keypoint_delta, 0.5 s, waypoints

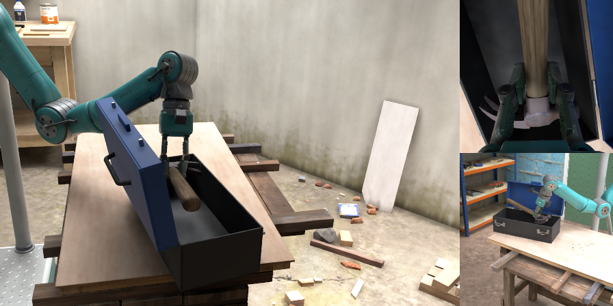R -105 474 967, 1 92 -39, -97 -9 -23, 25. Camera 627, 2 40 92, 100 -5 0

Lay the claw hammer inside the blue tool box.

R500566507468511534519515540
